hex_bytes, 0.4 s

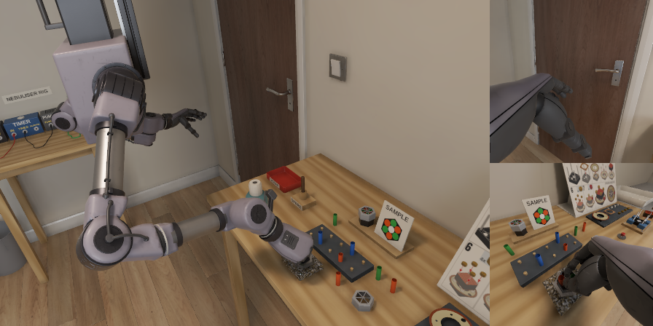R 82 686 700, 13 87 48, 86 14 -48, 0, tips 15 36 124, 21 55 126, 5 44 65, -12 42 58, -27 39 53. L -258 594 1394, 76 65 9, -22 38 -90, 96, tips 15 12 123, 26 -105 124, 5 -106 125, -16 -106 122, -40 -102 103. Base. Camera 753, -5 50 87, 99 10 0

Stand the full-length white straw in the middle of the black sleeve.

7DD806836800800800FFF800800800800800800800800800800800800800800800800800800800800800000800800800800800800800800800800800800800800800800800800
